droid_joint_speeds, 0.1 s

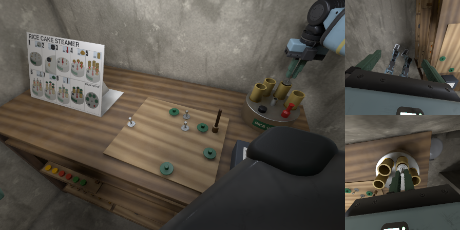R joints 91 88 -57 61 84 -98 24, 356 -749 193, 0 0 -100, -77 -63 0, 11. L joints 141 44 -93 123 114 -92 96, 376 163 291, 0 0 -100, 28 -96 0, 110. Torso joints 425. Base. Head -36 45. Camera 170 -48 536, 57 -42 -71, -59 -81 0

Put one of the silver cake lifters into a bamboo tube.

[-0.13, 0.02, -0.08, 0.03, 0.11, 0.18, 0.02, 0.93, 0.00, 0.00, 0.00, 0.00, 0.00, 0.00, 0.00, 0.00, 0.000, 0.000, 0.000, 0.00, 0.00, 0.00]
